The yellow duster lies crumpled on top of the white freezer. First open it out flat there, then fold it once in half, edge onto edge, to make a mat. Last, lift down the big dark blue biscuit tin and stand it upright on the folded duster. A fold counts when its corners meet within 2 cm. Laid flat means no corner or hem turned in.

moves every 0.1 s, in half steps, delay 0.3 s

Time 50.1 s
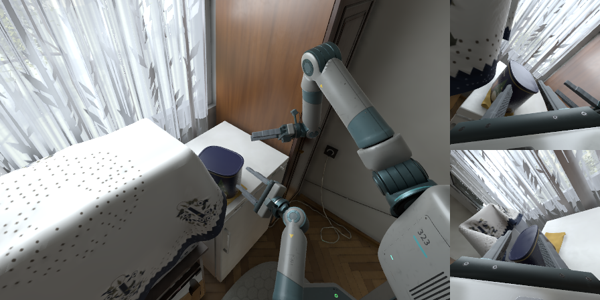C542 R533660449401514491505576565071e582569437 L522672400444517581544424547071e546678263

hold
hold
hold
hold
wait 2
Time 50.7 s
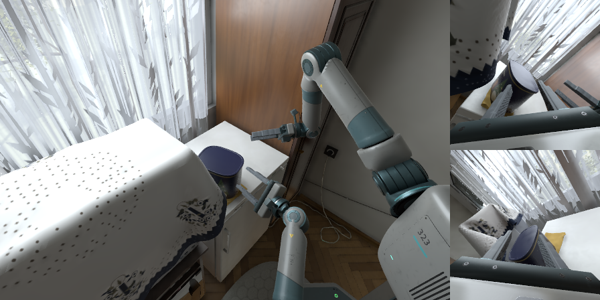C542 R533660449401514491505576565071e582569437 L522672400444517581544424547071e546678263

hold
hold
hold
hold
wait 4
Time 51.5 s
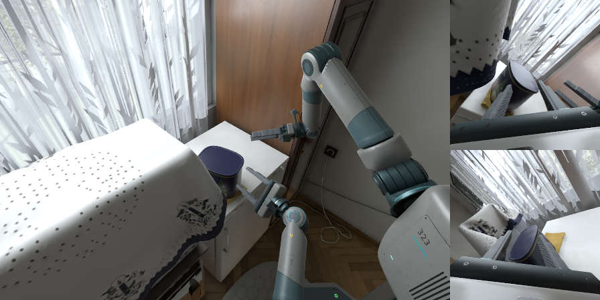C542 R533660449401514491505576565071e582569437 L522672400444517581544424547071e546678263

done
